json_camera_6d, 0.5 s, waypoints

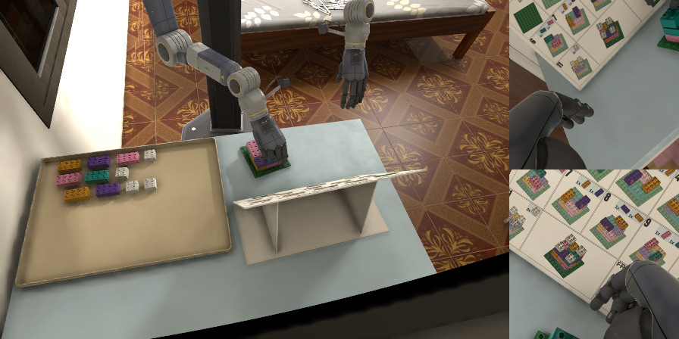R 74 -45 931, 22 57 79, 39 69 -61, 23, tips 15 20 124, 15 73 125, 7 43 74, -10 40 66, -21 40 59. L 285 -254 1018, -3 54 84, -3 -84 54, 96, tips 15 12 123, 21 -106 124, 4 -106 125, -12 -107 122, -28 -104 102. Base. Camera 836, 4 -55 -84
{"right": {"position": [0.074, -0.045, 0.931], "rotation": [0.893, -0.444, 0.072, 0.393, 0.692, -0.605], "gripper": 0.023, "thumb": [0.015, 0.020, 0.124], "index": [0.015, 0.073, 0.125], "middle": [0.007, 0.043, 0.074], "ring": [-0.010, 0.040, 0.066], "little": [-0.021, 0.040, 0.059]}, "left": {"position": [0.285, -0.254, 1.018], "rotation": [-0.999, 0.003, -0.043, -0.026, -0.839, 0.543], "gripper": 0.096, "thumb": [0.015, 0.012, 0.123], "index": [0.021, -0.106, 0.124], "middle": [0.004, -0.106, 0.125], "ring": [-0.012, -0.107, 0.122], "little": [-0.028, -0.104, 0.102]}, "base": [0.000, 0.000, 0.000]}

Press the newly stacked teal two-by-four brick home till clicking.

{"right": {"position": [0.072, -0.036, 0.950], "rotation": [0.894, -0.442, 0.079, 0.395, 0.692, -0.604], "gripper": 0.023, "thumb": [0.015, 0.021, 0.124], "index": [0.016, 0.073, 0.125], "middle": [0.007, 0.044, 0.074], "ring": [-0.010, 0.040, 0.066], "little": [-0.022, 0.040, 0.059]}, "left": {"position": [0.285, -0.254, 1.018], "rotation": [-0.999, 0.004, -0.042, -0.026, -0.840, 0.542], "gripper": 0.096, "thumb": [0.015, 0.012, 0.123], "index": [0.021, -0.106, 0.124], "middle": [0.004, -0.106, 0.125], "ring": [-0.013, -0.107, 0.122], "little": [-0.028, -0.104, 0.102]}, "base": [0.000, 0.000, 0.000]}
